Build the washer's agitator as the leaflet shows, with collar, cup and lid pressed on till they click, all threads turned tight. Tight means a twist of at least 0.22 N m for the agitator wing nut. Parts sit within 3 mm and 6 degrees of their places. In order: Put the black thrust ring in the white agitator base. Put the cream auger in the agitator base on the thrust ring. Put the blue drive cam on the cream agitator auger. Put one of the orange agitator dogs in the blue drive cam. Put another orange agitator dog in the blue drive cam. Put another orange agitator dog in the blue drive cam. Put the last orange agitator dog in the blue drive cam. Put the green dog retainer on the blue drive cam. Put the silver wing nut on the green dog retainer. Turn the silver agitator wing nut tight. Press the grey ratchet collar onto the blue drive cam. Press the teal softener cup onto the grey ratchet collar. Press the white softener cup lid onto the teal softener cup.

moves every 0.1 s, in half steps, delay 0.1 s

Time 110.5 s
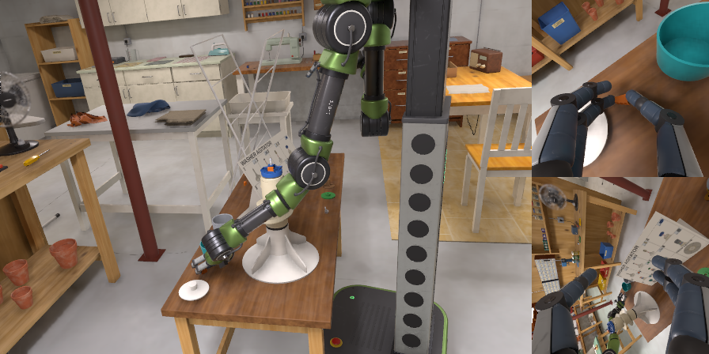C524 R543588681418556504556580523078t500458645i512551647m488554647e588616610 L426702532438567540572529563016t500516646i512480646m488487648e518612512

L512366496503502497500
L513358494503502497500
L513358494503502497500
L513358494504502495500
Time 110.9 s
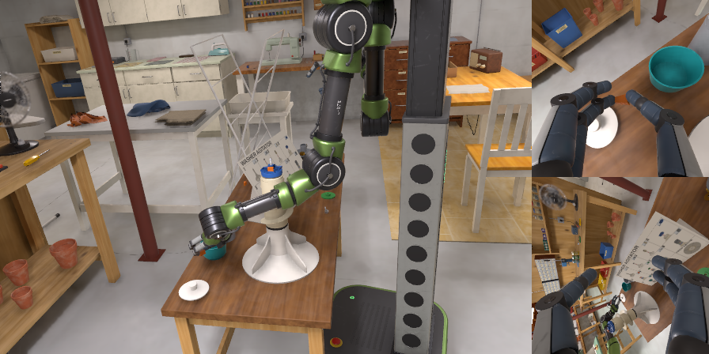C524 R543588681418556504556580523078t500458645i512551647m488554647e588616610 L427682531439568541573527563016t500516646i512480646m488487648e529615513

L513358494504504495500
L513364494
L510398495503504497500
L508440496503502499500
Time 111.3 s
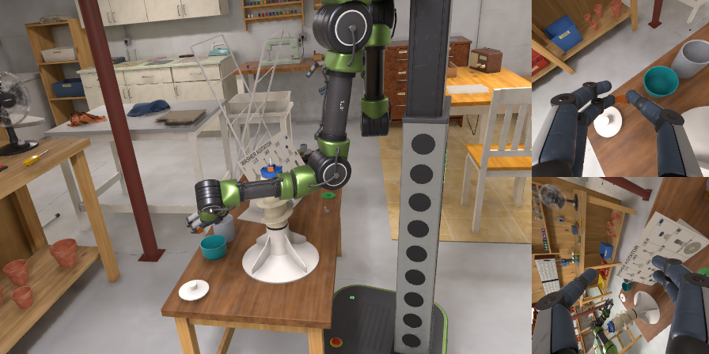C524 R543588681418556504556580523078t500458645i512551647m488554647e588616610 L429661530441569543574525562016t500516646i512480646m488487648e533615514

hold
hold
hold
hold
B500499501
